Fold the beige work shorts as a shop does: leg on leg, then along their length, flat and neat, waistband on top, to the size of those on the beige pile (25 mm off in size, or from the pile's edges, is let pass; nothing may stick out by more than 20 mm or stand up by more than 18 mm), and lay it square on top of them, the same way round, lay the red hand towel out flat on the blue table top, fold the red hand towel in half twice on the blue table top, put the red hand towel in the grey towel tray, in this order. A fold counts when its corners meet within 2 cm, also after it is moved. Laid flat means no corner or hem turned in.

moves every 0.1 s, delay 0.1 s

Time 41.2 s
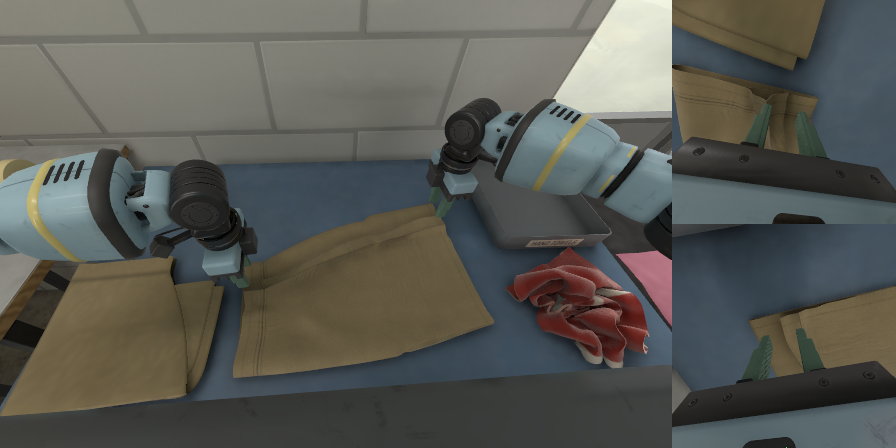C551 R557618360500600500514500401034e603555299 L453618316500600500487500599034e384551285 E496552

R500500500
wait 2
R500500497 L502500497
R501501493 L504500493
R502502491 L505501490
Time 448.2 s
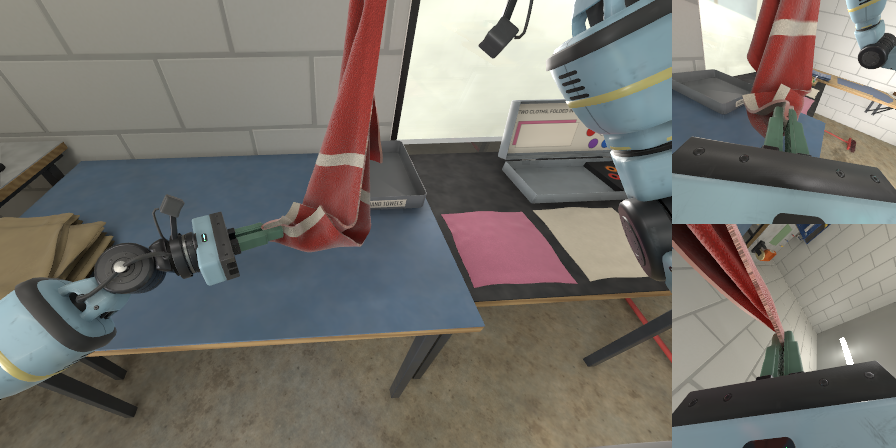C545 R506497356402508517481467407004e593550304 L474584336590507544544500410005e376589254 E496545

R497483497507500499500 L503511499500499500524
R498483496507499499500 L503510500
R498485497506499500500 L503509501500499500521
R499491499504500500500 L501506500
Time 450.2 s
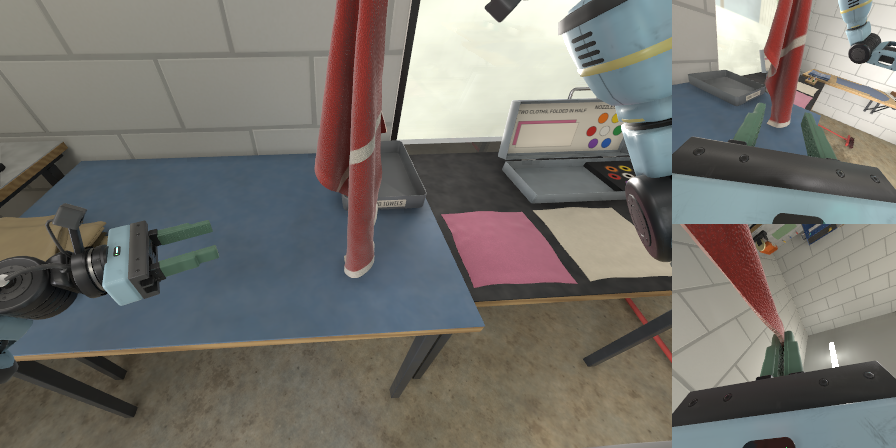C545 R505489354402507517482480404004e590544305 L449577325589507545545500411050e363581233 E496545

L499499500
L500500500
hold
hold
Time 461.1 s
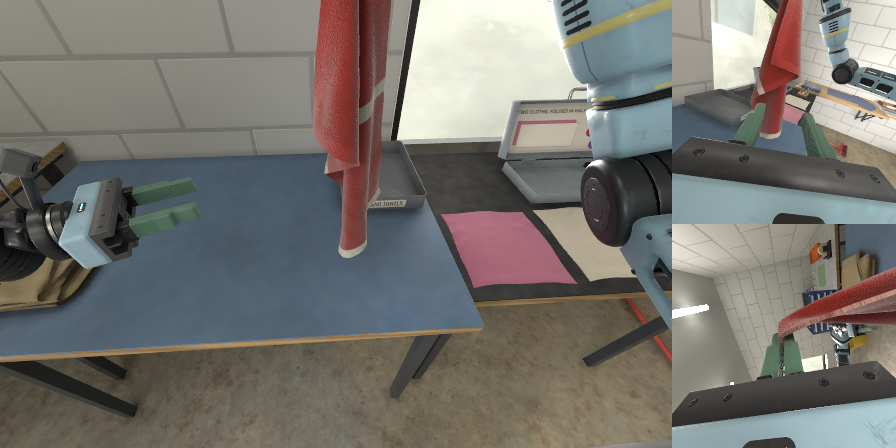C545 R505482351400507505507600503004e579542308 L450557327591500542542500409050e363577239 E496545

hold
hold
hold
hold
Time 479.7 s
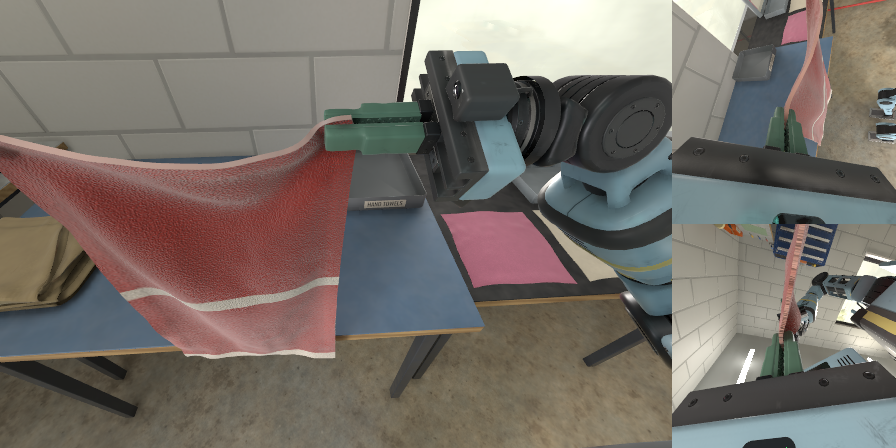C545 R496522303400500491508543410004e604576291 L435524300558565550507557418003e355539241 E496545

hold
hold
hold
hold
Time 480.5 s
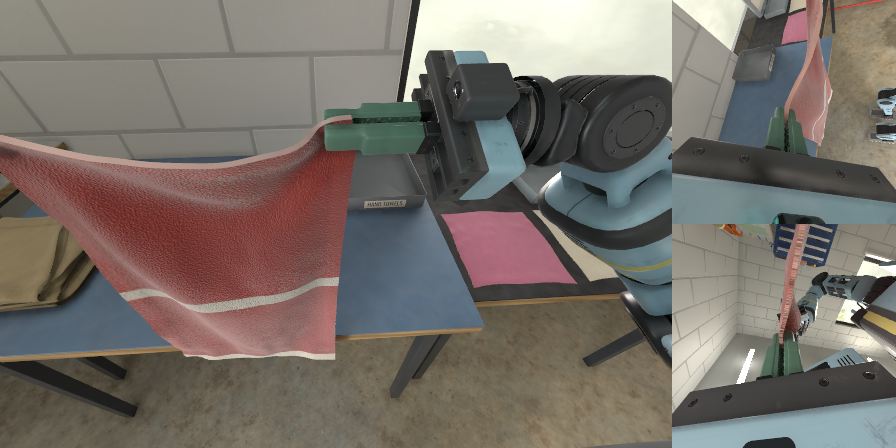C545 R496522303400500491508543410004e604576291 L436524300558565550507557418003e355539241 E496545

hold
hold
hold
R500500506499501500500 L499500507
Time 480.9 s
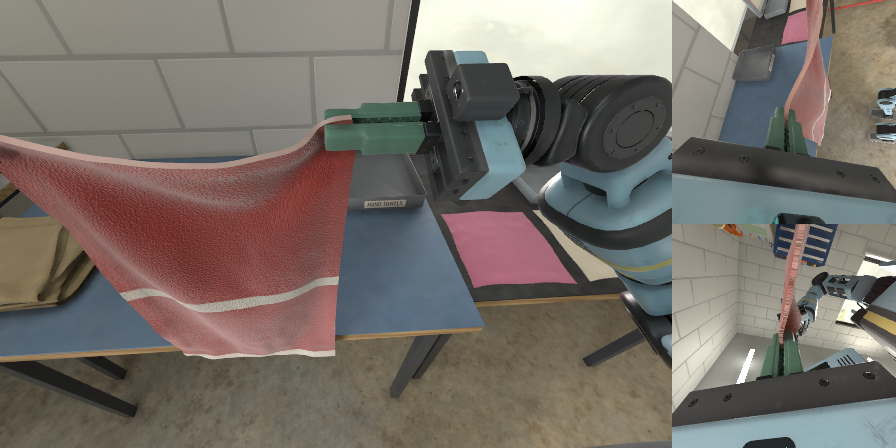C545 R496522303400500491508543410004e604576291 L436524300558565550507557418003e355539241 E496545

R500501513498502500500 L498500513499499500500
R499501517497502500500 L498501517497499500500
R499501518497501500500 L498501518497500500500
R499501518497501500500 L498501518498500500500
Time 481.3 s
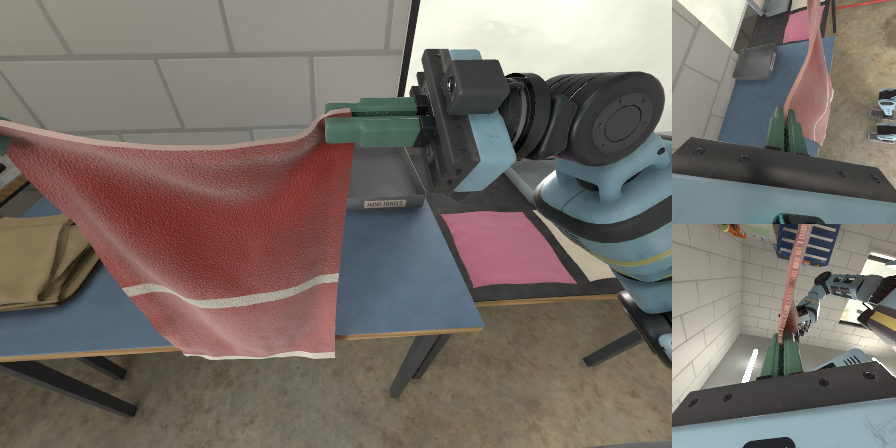C545 R496522308400500493506541409004e603576291 L435524304558566549508555417003e356540245 E496545

R499502519497502500500 L497501519498500500500
R499502521497502500500 L497501519497500500500
R499503522496502499500 L498502520497500500500
R499503522496502499500 L498502522497500500500
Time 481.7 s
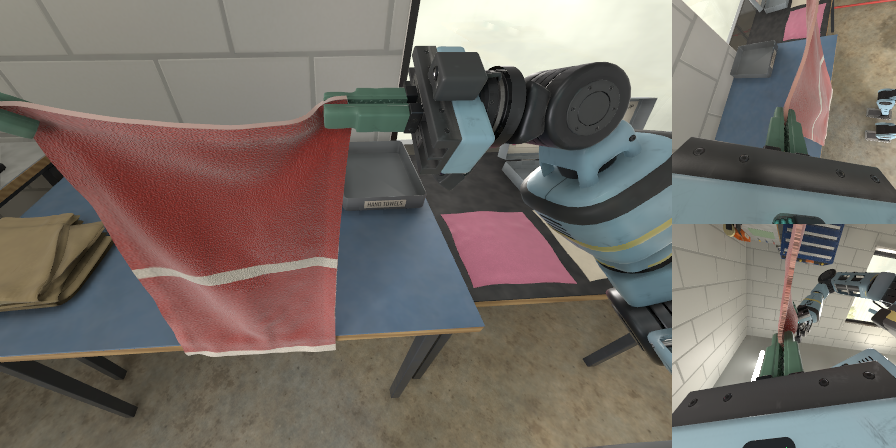C545 R495523316400499495505537407004e600576293 L434524312558567546507552415003e359541252 E496545

R499503522496502500500 L497503522497500500500
R499503523496502500500 L497503522497500500500e508498515
R498503524496502500500 L498503523496499500500e507497513
R498504524496502500500 L498503524496500500500e510498517
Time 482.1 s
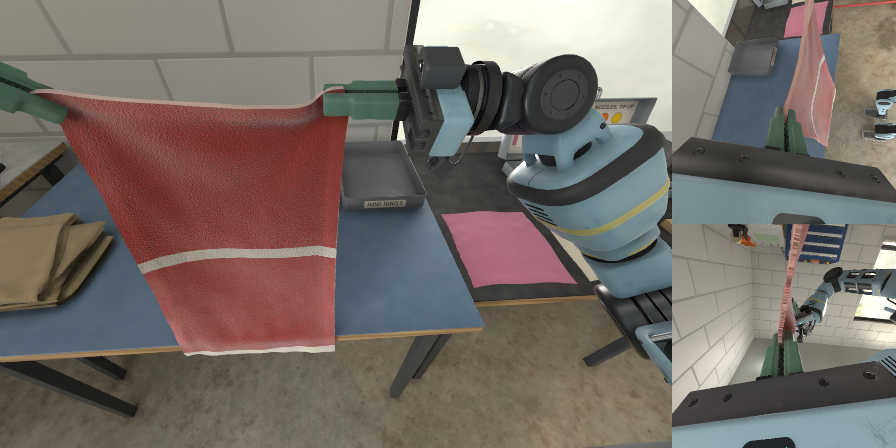C545 R495524327400500498502530405004e596576295 L433526323558570542507547412003e363540260 E496545

R499504525496503499500 L498503524497500500500e509500515
R498505526497503499500 L498505525497500500500
R498505527498503500500 L497505526
R498507528498502500500e491497505 L497506528498500499500
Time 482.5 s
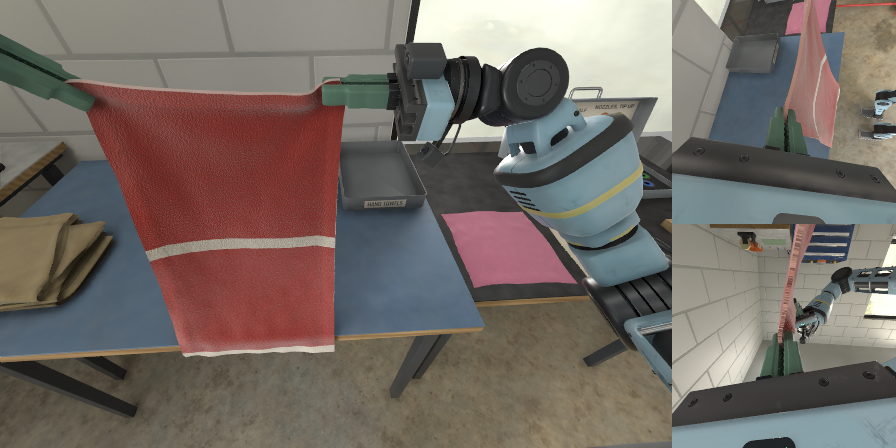C545 R494525336400500501499526403004e594575297 L432527332558572539508542410003e366540265 E496545

R497508529498502500500 L497508529
R497510530498503500500 L498509529498499500500
R497511530498503500500 L498510529
R498512530499503500500 L498511529499500500500
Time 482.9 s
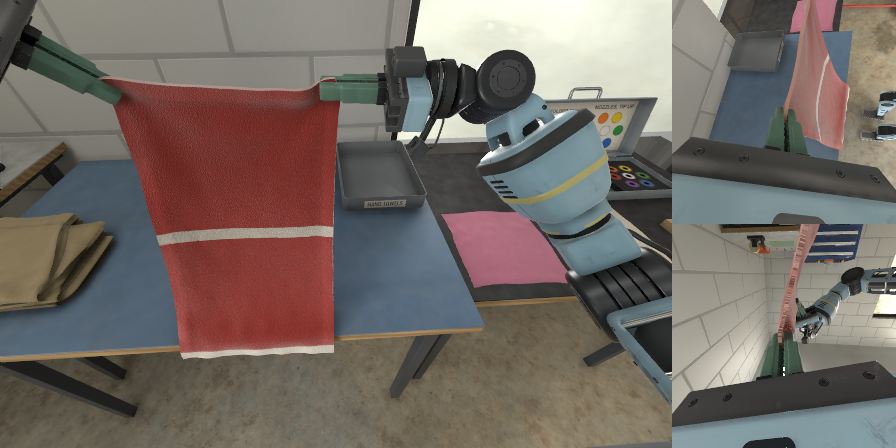C545 R493529350400500505496523403004e587574300 L431531345558573537508540409003e373540273 E496545

R498513529499503500500 L497513530499500500500
R497515529498503500500 L497514529498500500500
R497515528498502500500 L497514527
R498516526498502500500 L498515525498500500500
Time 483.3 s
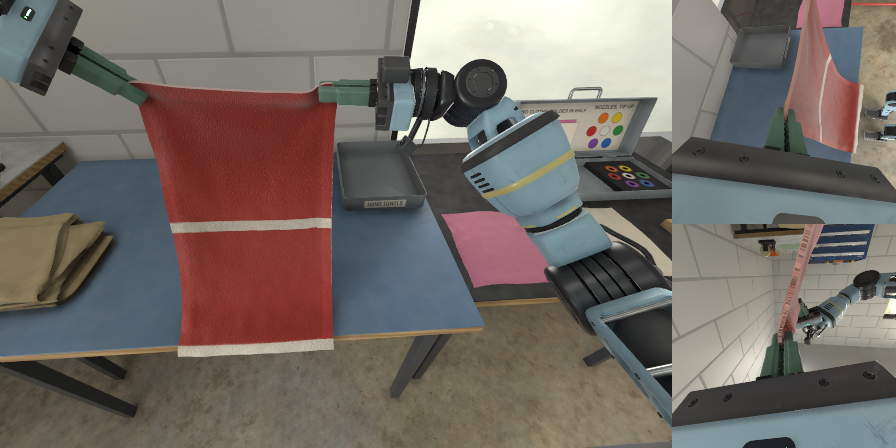C545 R492534362400500508492521403004e582574301 L430536357558573535508538408003e378541278 E496545

R498516523498503500500 L498515523
R498516521498503500500 L499515521499499500500
R498516519499503500500e492497503 L498516519499499500500
R499516517 L498517516
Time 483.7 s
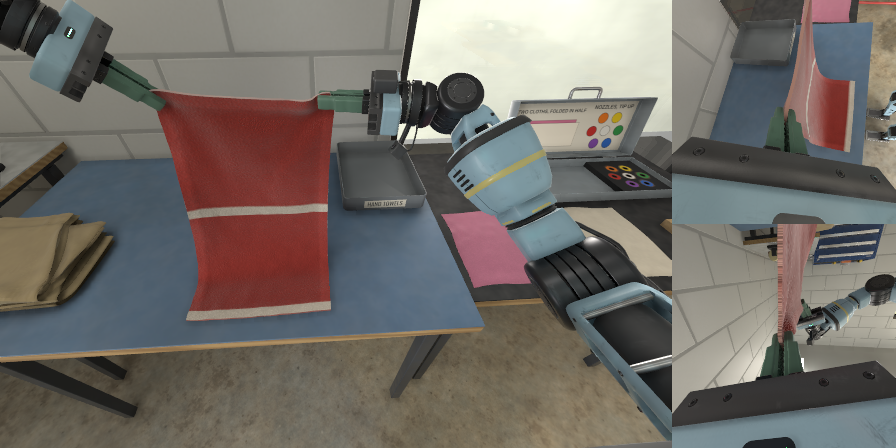C545 R491541372401500511489518402004e576574303 L429542367558574534508536407003e383541283 E496545

R499517515500502499500 L499517515
R499519513501502499500 L499518513501500500500
R499520512 L499519512502500500500
R499521511501502500500 L499520512502500500500
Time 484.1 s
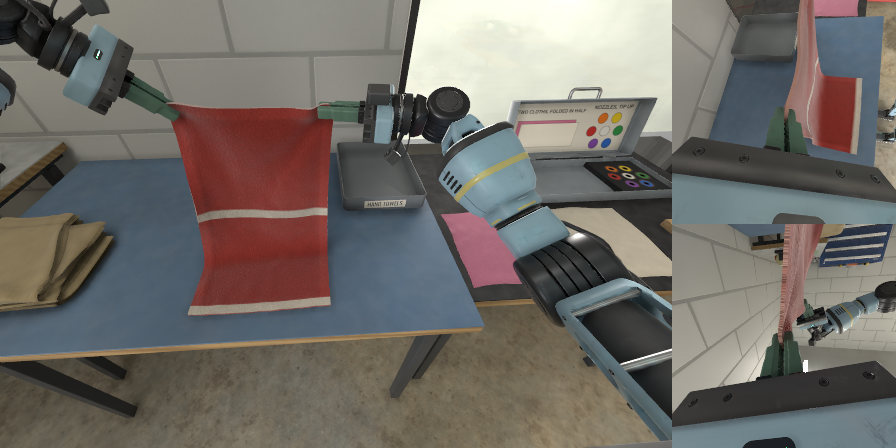C545 R491548379401500514487519403004e573573304 L428550373558574534508536407003e387543286 E496545

R499521511502502500500 L499521511
R500522511 L499521510501500500500
R499522509501501499500 L499522510502500500500
R499523508502502499500 L499522509
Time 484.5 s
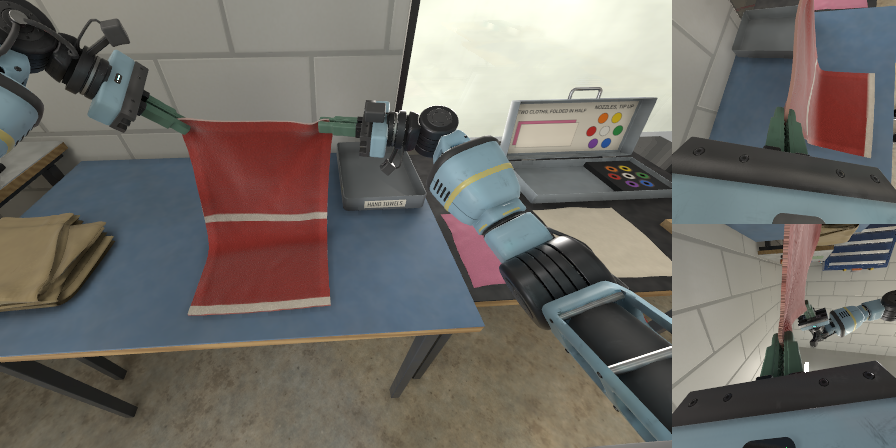C545 R490558384401500516484521404004e567575304 L428560378558573536508538408003e389548287 E496545

R499523507 L499522507501500500500
R500522506501501500500 L500522506501500500500
R500521505501501500500 L499521505502500500500
R499522504501501499500 L499521504
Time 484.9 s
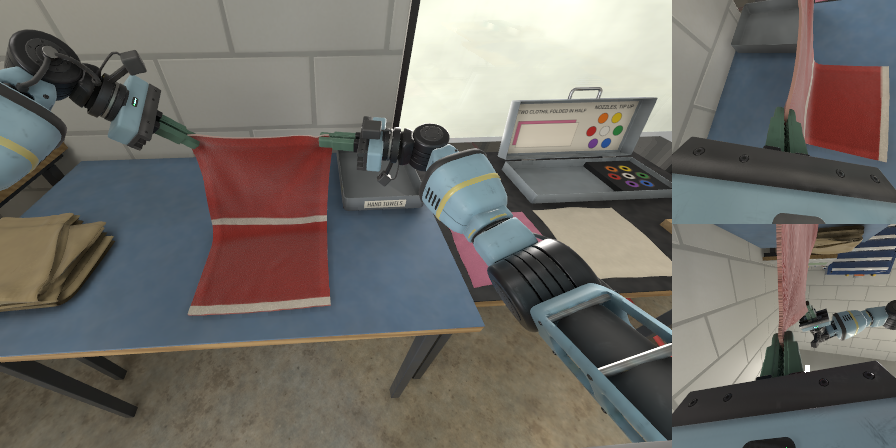C545 R490568387402500518483523404004e564576303 L428569382559572537508540409003e390552288 E496545

R500521504501501499500 L499519504
R500518503501501500500 L500519503501500500500
R500517502501501500500 L500517502
R500511501 L500511501
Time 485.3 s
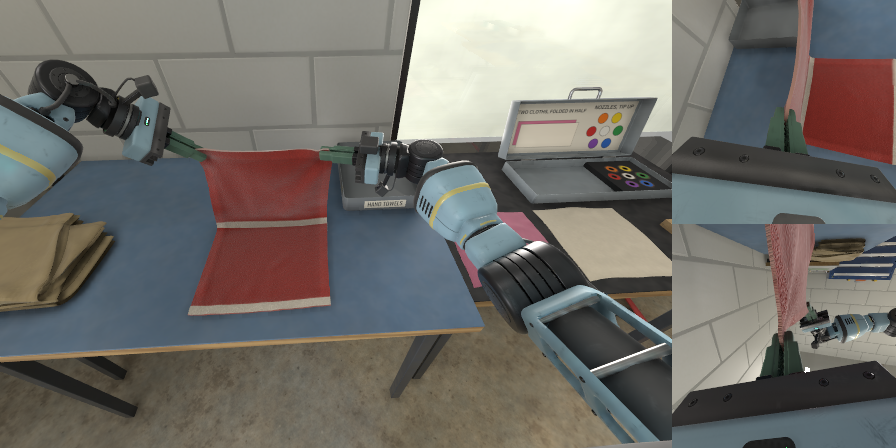C545 R490576389402500519481525405004e561577303 L427578383559572538508542410003e390556287 E496545

hold
hold
hold
hold
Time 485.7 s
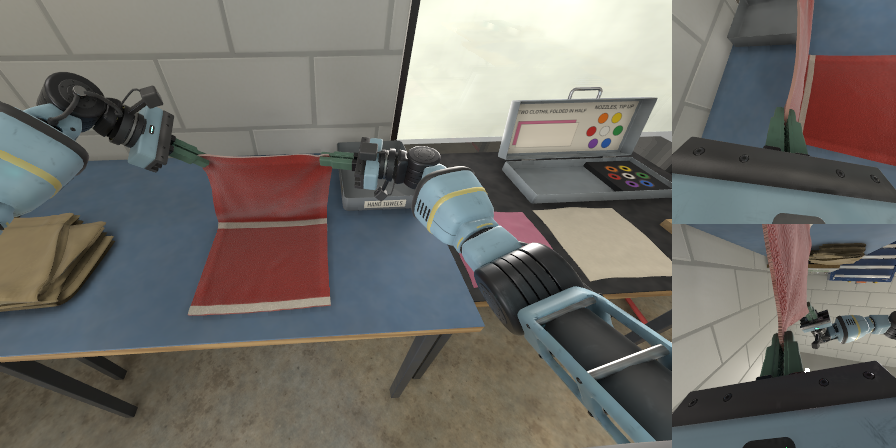C545 R490578389402500519481525405004e561577303 L427580383558571538508542410003e390557287 E496545

hold
hold
hold
hold
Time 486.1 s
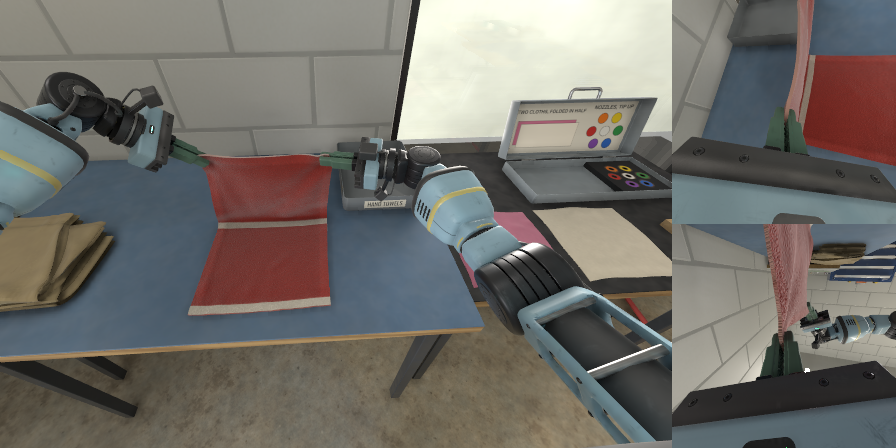C545 R490578389402500519481525405004e561577303 L427580383558571538508542410003e390557287 E496545

hold
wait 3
R499500496503500500500 L499501496503500501500
R499501492506499499500 L499501492505500501500
R499503489507498499500 L498502490506500500500
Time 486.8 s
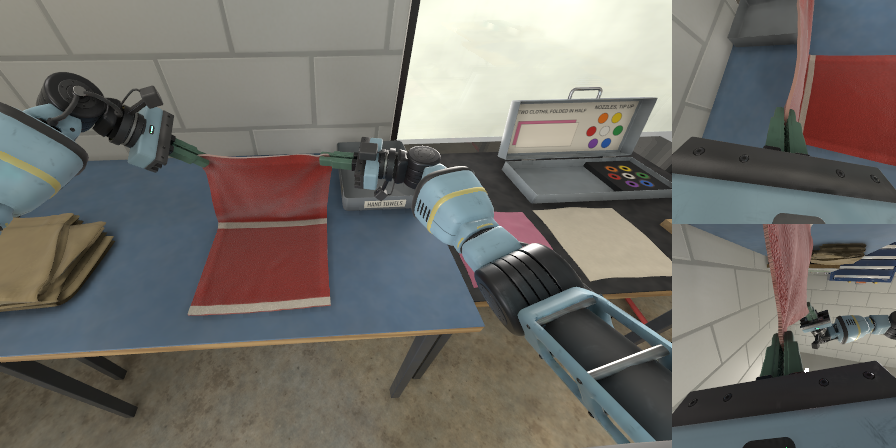C545 R490578388402500519481527406004e561578302 L427580383558571540508544410003e389557286 E496545

R499502488508498499500e510511495 L499502489507500500500
R499503487509498499500 L499503488508500501500
R499504486509498499500 L499503487509500501500
R499504485510498499500 L498503487509500500500
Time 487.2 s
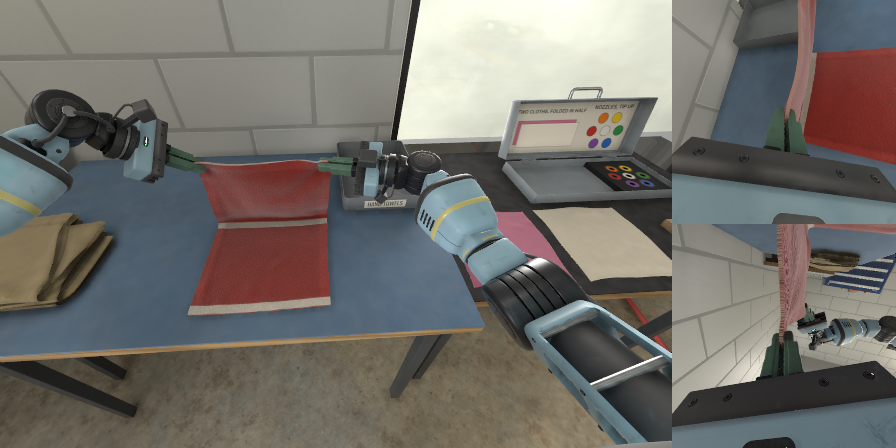C545 R489579383401499516485540410004e566584299 L427580377557567548507554416003e380563277 E496545

R499505484510498499500 L498505486510500500500
R499505484511497498500 L499505485510500501500
R499506483511497498500 L499506485511500501500
R499507482512497499500 L499506484511500501500
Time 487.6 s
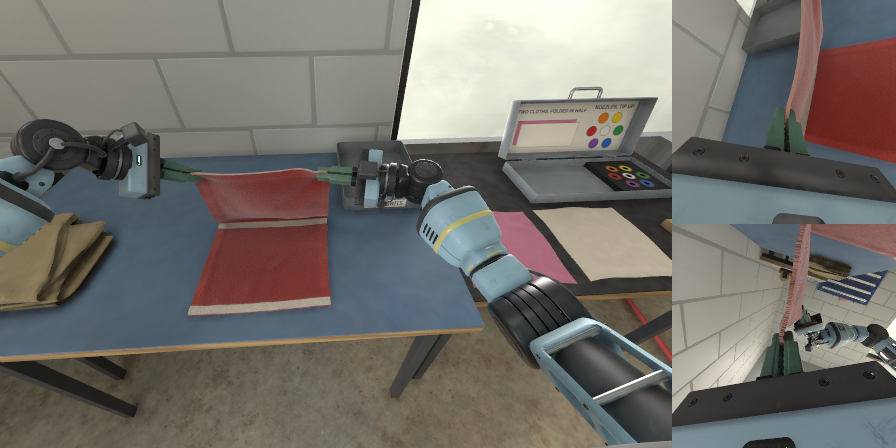C545 R489581377401499514488552415004e568588296 L426582372556561556507564423003e374567269 E496545

R499509482512497499500 L499508483511501501500
R499508482512497497500 L499508482509501501500
R499509481512496496500 L498509482507500500500
R499511480512496495500 L499511481504500500500
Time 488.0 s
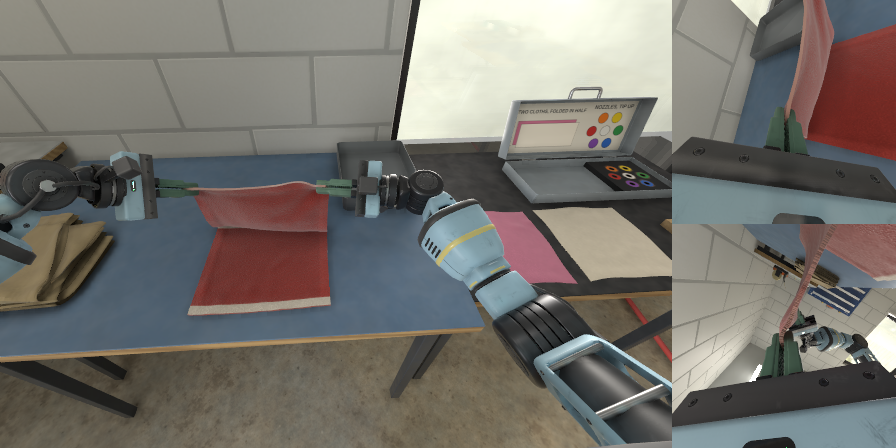C545 R488585368400501509494568427004e571595291 L426586364556552565505576435003e367570256 E496545

R499512480512496494500 L499513481
R499514479513495493500 L499514480501500501500
R499516479513495493500e512505493 L498516480
R499517479512496493500 L498518480
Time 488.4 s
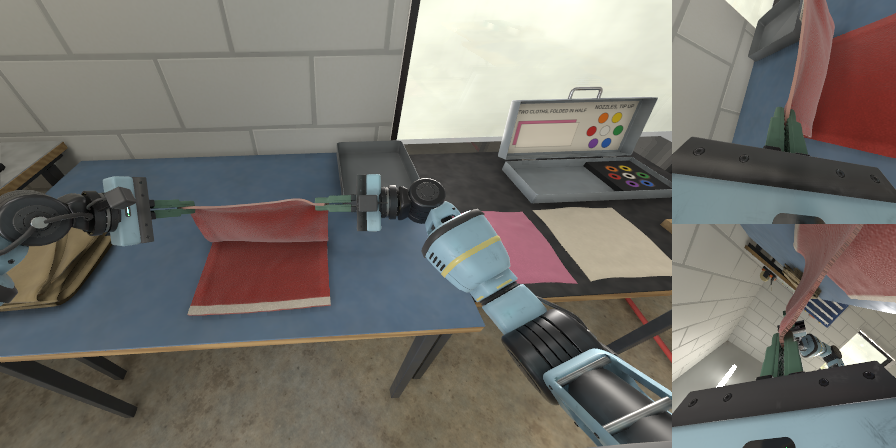C545 R488591359400509503506580441004e575598287 L425591355555550566505578437003e363570248 E496545

R500517480512496494500 L499517480501501500500
R500518480513495494500 L499517481501501501500
R499518481513495493500 L499518482
R499518483512495493500 L500518483502501502500
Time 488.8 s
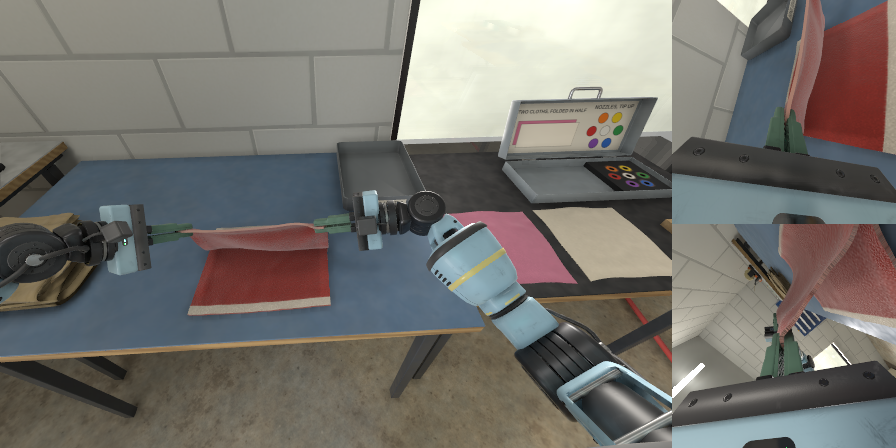C545 R487597351401517500515588455004e579600285 L425598348556550566504578438003e360570242 E496545

R500517484510496493500 L500518484503501503500
R500517484509496493500 L501517485504502505500
R500517485508496494500 L501517486504503506500
R500517486507496494500 L500517486505503507500
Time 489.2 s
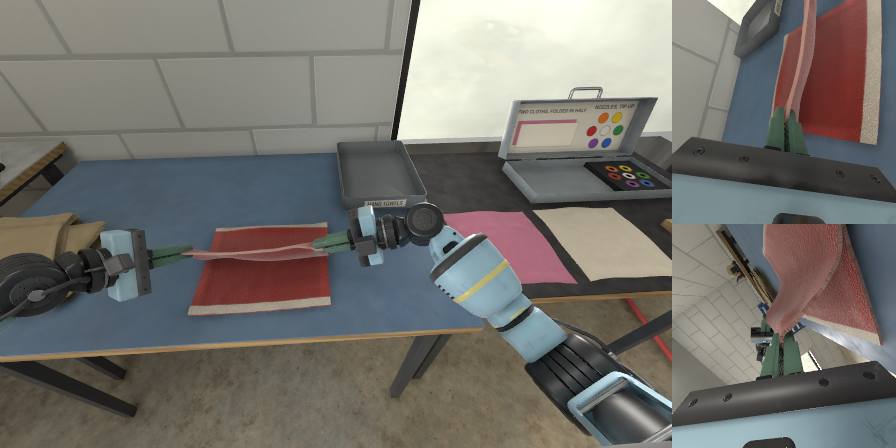C545 R487606343404529497528592473004e582603281 L425606340554550567498581441003e358569236 E496545

R500517486507496494500 L499517487505503507500e497496492
R500516487507496494500 L500516488504503507500e498497494
R500515488507496494500 L501515489504503506500e499500494
R500515489507496494500 L501516489504503506500e500502494
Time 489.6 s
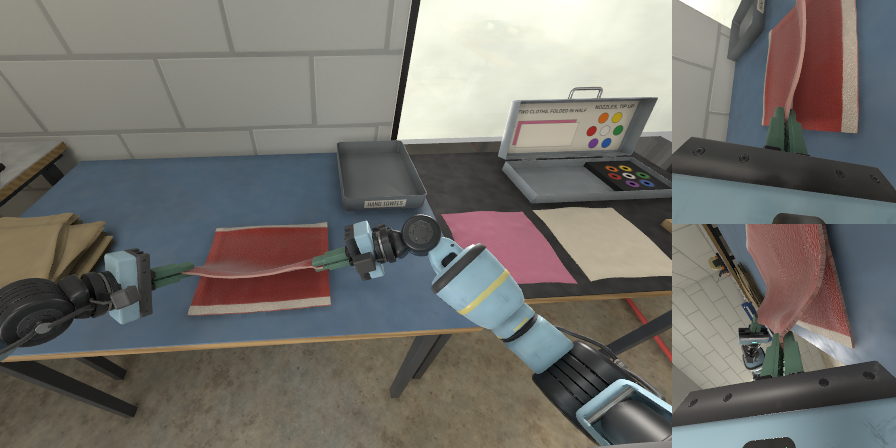C545 R487612338407536496536591482004e584603279 L425612335553551568489584446003e357568233 E496545

R501515490506497494500 L500515490504502506500e500503494
R501514491506497495500 L500513492504502506500
R500513492505497496500 L500513492504502505500
R500513492505497496500 L500512493503502505500
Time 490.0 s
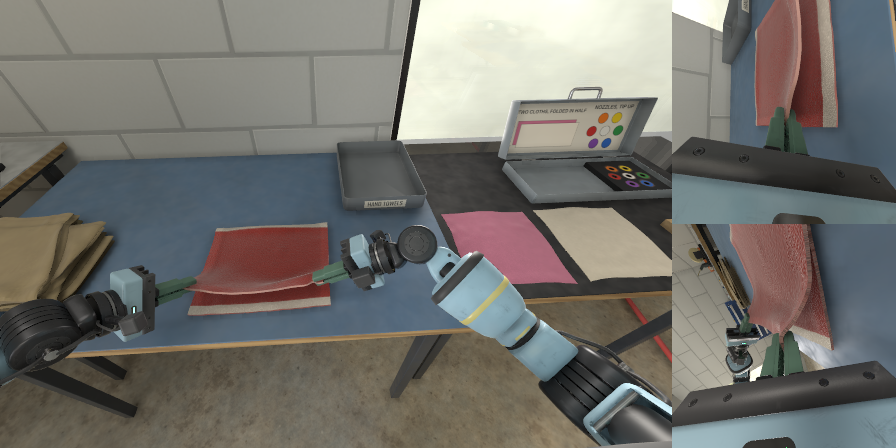C545 R487618334410544495544589493004e586604278 L425619331551551569479585452003e357569231 E496545

R500512493505498496500 L500512494503502505500
R500510494504498496500 L500511495503502504500
R500508495504498497500 L500509495503502503500
R500505498 L500505497
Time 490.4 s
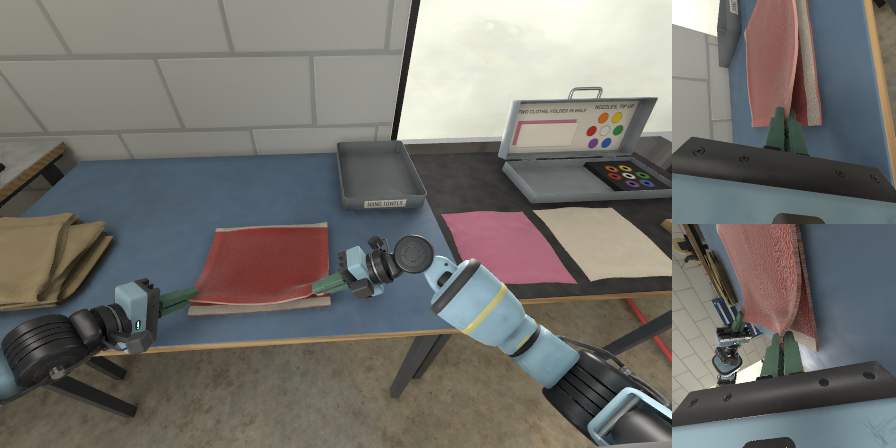C545 R487624331413550495550587501004e586605277 L425624328549551570472586457003e358571229 E496545

L500502499500500501500
R500500500
hold
hold
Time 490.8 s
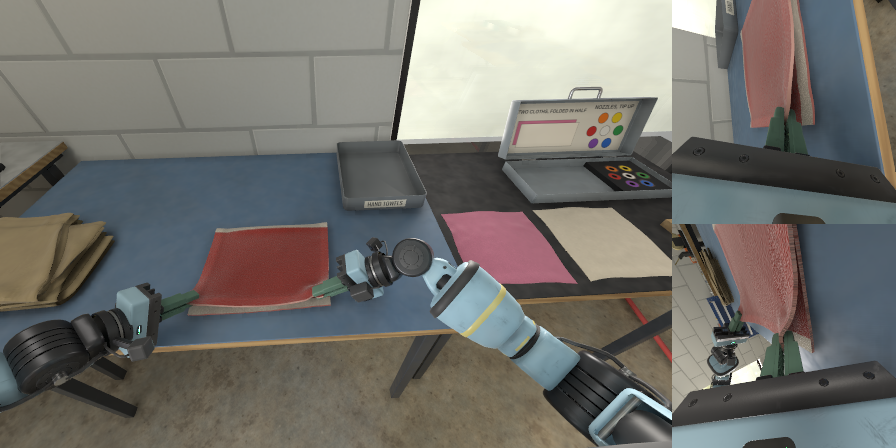C545 R487625330414551496551586503004e587605276 L425625327549551570471586458003e358572228 E496545

R501500499 L500500499
R501501498 L500501498
R502501497 L500501497
R502501496 L499501496
R502501496 L499500496
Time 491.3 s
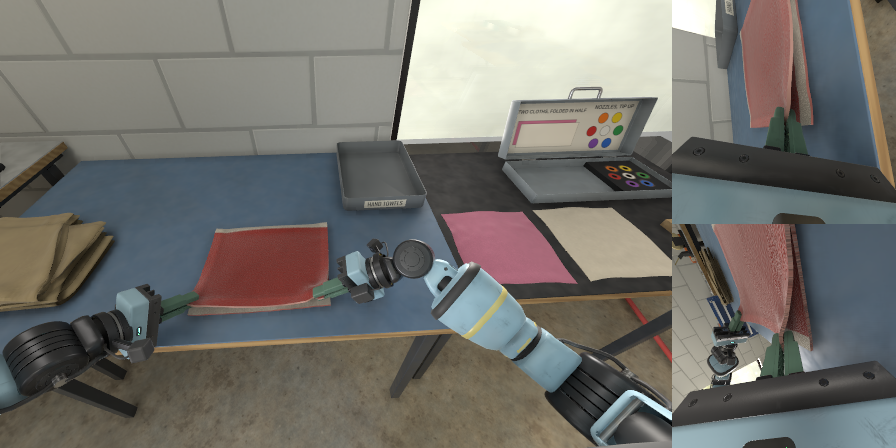C545 R488625329414551496551586503004e587605276 L425625327549551570471586458003e358572227 E496545

R501501497 L500500497
hold
R500500499 L500501499
hold
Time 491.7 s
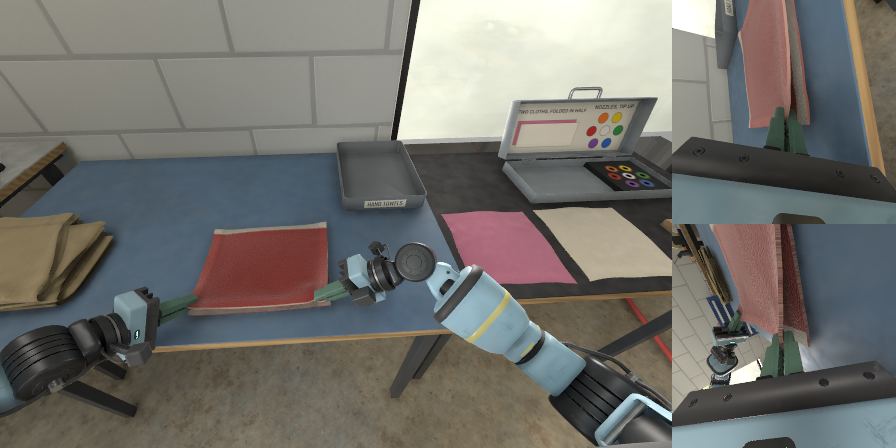C545 R488626328414551496551586503004e588605275 L425625326549551570471586458003e358572226 E496545

hold
hold
R500498500500500499510 L500499500500500500511
R500497500
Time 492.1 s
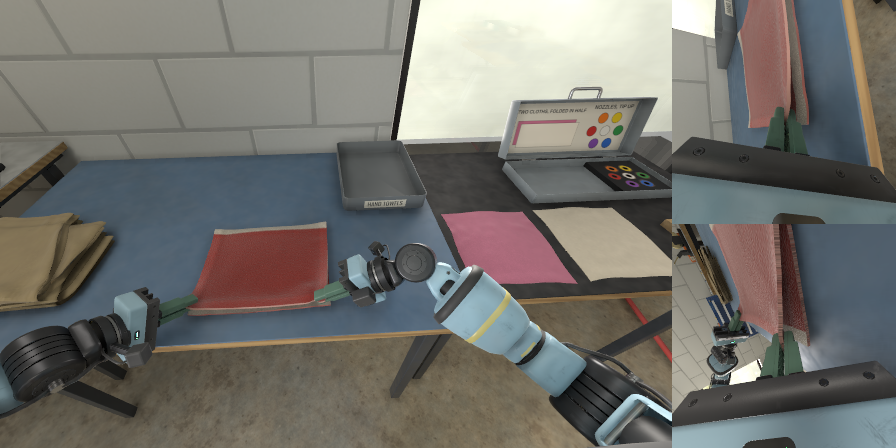C545 R488625328414551496551586503010e588605275 L425626325549551570471586458012e358572226 E496545

R500498500500500500500
hold
R503500501 L498500498
R506500501 L496500495
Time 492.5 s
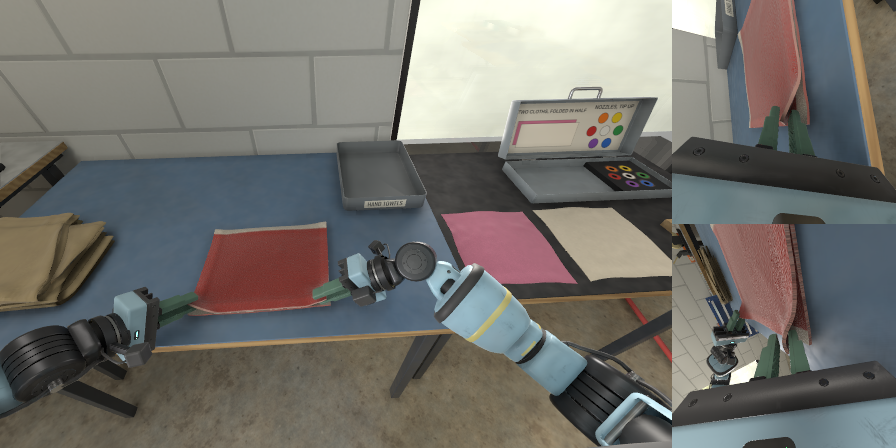C545 R488625328414551496551586503014e589605275 L425625325549551570471586458014e358571226 E496545

R509500500 L495500492
R511500500 L494500491
R514499501 L492499489
R515499501 L491499488
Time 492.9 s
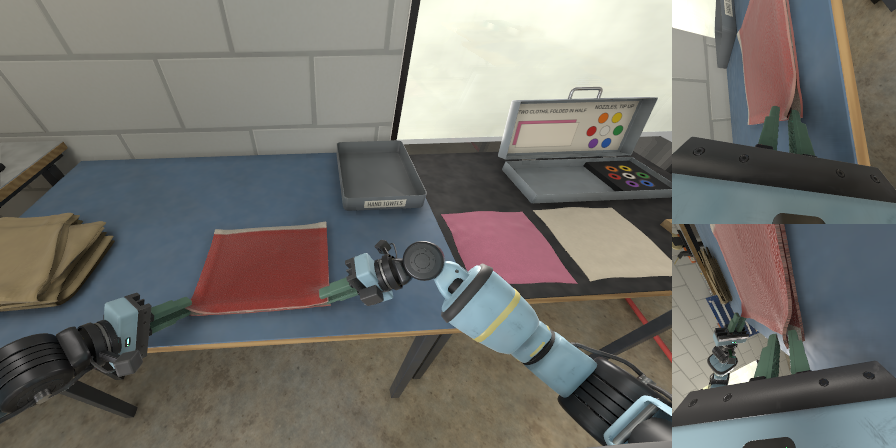C545 R492625328414551496551586503014e591605274 L422625322549551570471586458014e357569224 E496545

R516497501 L491497487
R516495501e513494499 L491495487
R515491501 L491491488
R513488501 L492488489
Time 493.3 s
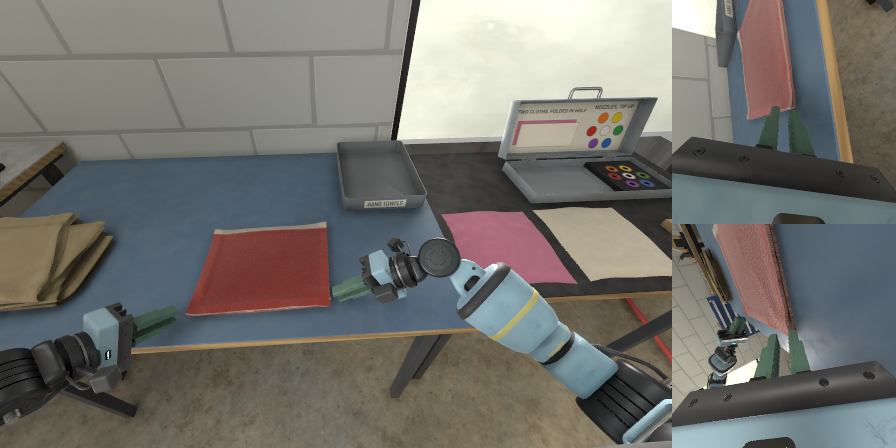C545 R500622329414551496551586503014e597602273 L418623316549551570471586458014e354560219 E496545

R510485501 L494485491
R507485501 L496485494e498485494
R503490500 L498491497e499493495
R501497500 L500497499e500499498
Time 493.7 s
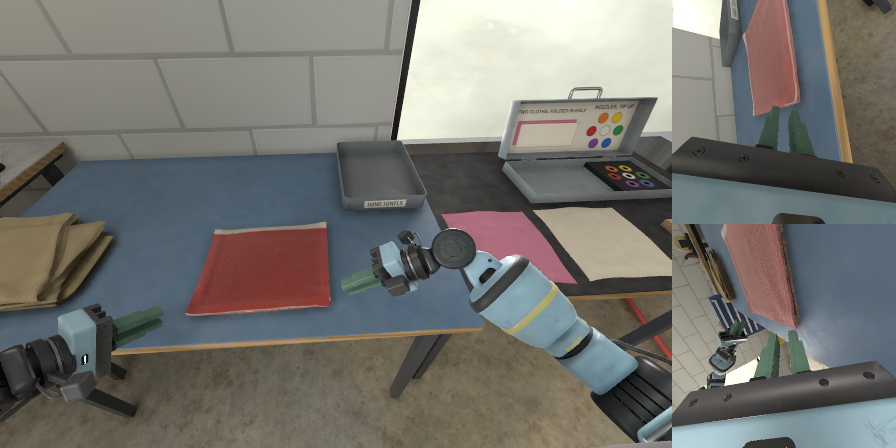C545 R503617329414551496551586503014e600600273 L416618313549552570471586458014e353554217 E496545

Le500501499
hold
hold
R498500500499502499500 L501501503500500501500
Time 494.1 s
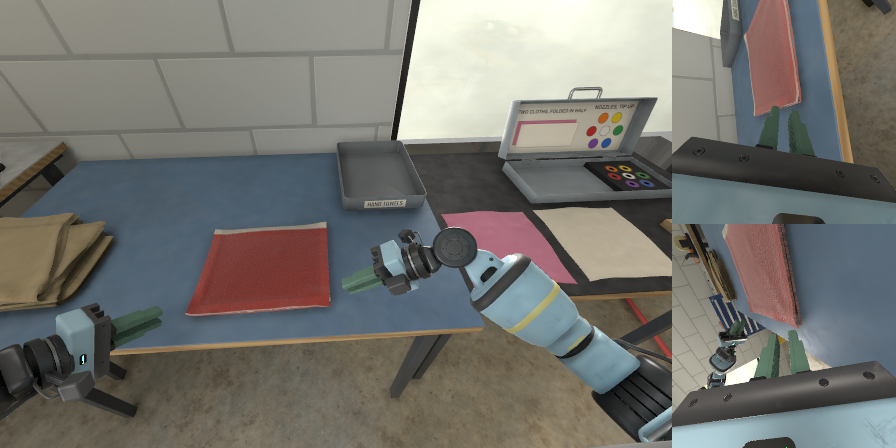C545 R503617329414551496551586503014e600600273 L416617313549551570471586458014e353554216 E496545

R497500501498503498500 L502501506499501502500
R496499502498504498500 L503500508498502503500e500500511
R495500502498505497500 L504500510497503504500e500502512
R494500502497507495503 L505500513497503505503e501509511
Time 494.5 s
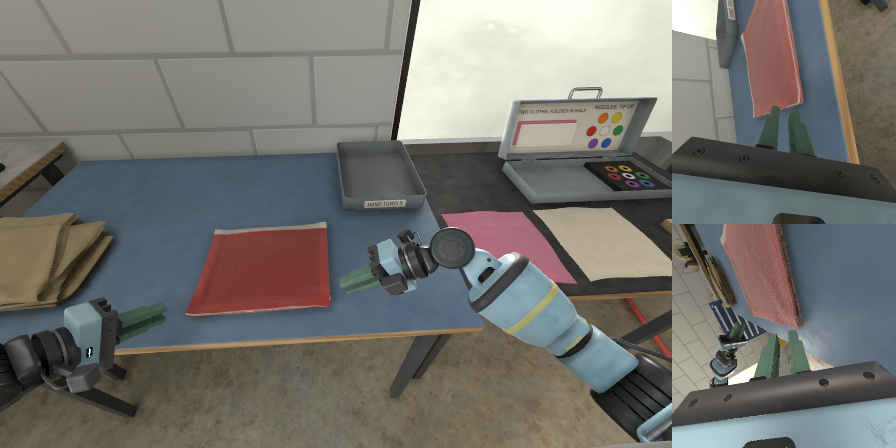C545 R501617329416554499554584498014e599600274 L417618316549555568466583457014e353555220 E496545

R492500502496508494500 L507500515496504505500
R491499503495509494500 L507500516496505506500
R491500503494510494500 L508501517495505506500
R491500502494511493500 L508501519495505507500
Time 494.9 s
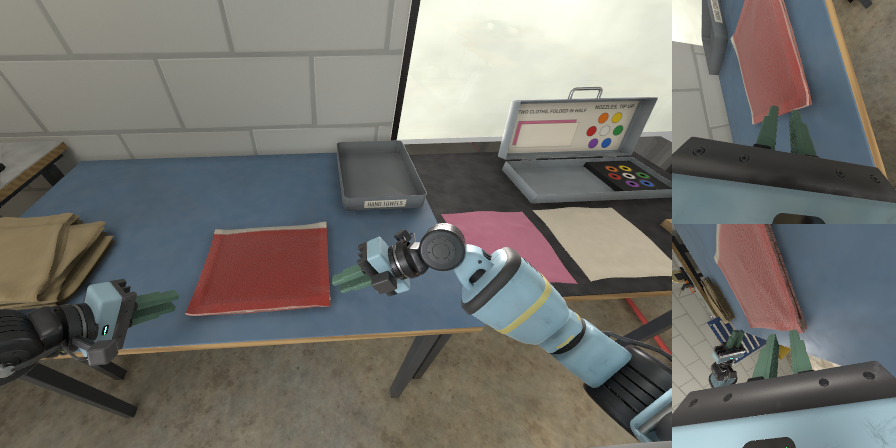C545 R498617330421561504560579486017e598599276 L420618322548562562458578455017e354561224 E496545

R491500503495511493500 L508500519495506507500
R491501503494512492503 L508501519495506508503
R490500503493512492500 L508501520494506508500
R491501502493513491500 L508501520494506508500
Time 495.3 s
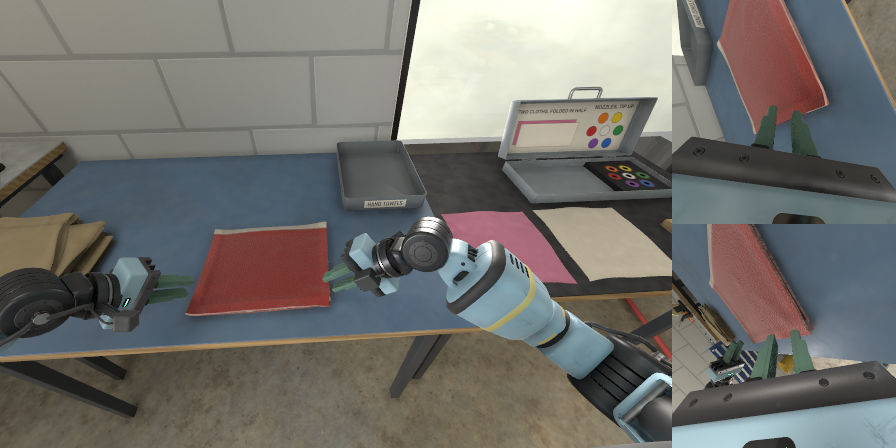C545 R494617332429570512564570469020e594598280 L424618330545572553446569453020e358570234 E496545

R491501503493513491500 L507501520494506509500
R491500502493513491500 L507501520494506509500
R491501502493514491500 L507501520494507509500
R491501502492515491504 L507501519494507509504
